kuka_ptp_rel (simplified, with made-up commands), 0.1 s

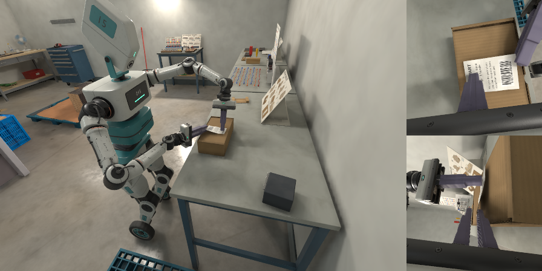R joints 48 39 -80 114 -23 -18 -12, 482 75 109, 55 83 -12, -6 -10 -99, 13. L joints 104 22 -117 63 -49 68 -64, 584 99 101, -2 -35 -94, -100 6 0, 0. Torso joints 361. Base. Camera 734 -828 699, -23 79 -57, 97 24 -6

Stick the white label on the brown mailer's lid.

R: PTP_REL {A1 -0.22, A2 0.28, A3 -0.15, A4 0.97, A5 -0.04, A6 -0.69, A7 -0.21}
